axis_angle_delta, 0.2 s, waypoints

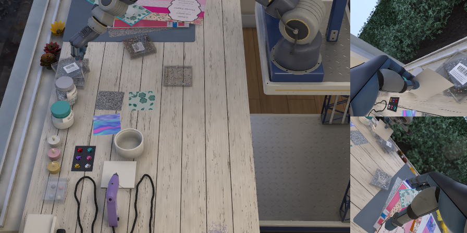R 569 -134 267, 0 0 -100, 100 0 0, 81, tips 13 -10 103, 18 89 104, 3 90 105, -11 90 102. L 901 119 147, 16 11 -98, -80 -57 -19, 0, tips 12 -33 106, 14 -44 106, 5 -36 61, -8 -34 54. Camera 534 1540 1416, 3 -67 -74, -100 -2 -2

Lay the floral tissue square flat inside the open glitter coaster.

right position: 0.0 0.0 0.0
left position: 3.8 -2.4 0.1; rotation: 0.09 -0.34 0.94 2.7; thumb: 0.0 -0.5 -0.2; index: 0.0 0.4 -0.1; middle: 0.0 0.0 0.0; ring: 0.0 0.0 0.0
